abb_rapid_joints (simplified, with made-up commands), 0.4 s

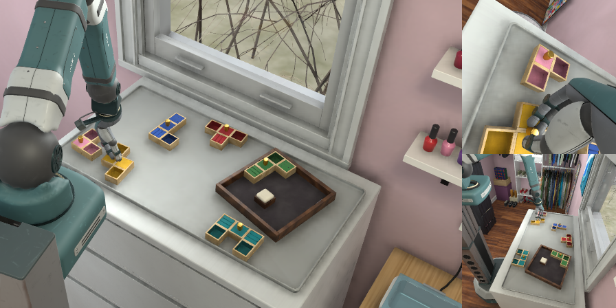R joints -12 57 109 1 -40, 499 87 46, -18 -43 -88, 61 66 -44, 10, tips 15 33 124, 23 58 125, 6 58 126. Torso joints 980. Base. Camera -573 -545 1222, 70 21 -69, 34 -94 6
MoveAbsJ [-12.4,57.0,108.8,0.9,-39.7], v10, fine, tool0;
g_MoveTo 10.4;
Set_thumb [15.1,32.6,124.5];
Set_index [23.2,58.1,124.6];
Set_middle [6.2,57.8,126.2];
Set_torso [980.1];
Set_base [0.0,0.0,0.0];

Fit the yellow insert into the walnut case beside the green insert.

MoveAbsJ [-11.0,52.1,112.0,1.2,-30.2], v80, fine, tool0;
g_MoveTo 0.0;
Set_thumb [16.0,44.1,121.6];
Set_index [22.4,54.4,122.9];
Set_middle [6.2,51.9,122.6];
Set_base [-0.2,0.0,0.0];
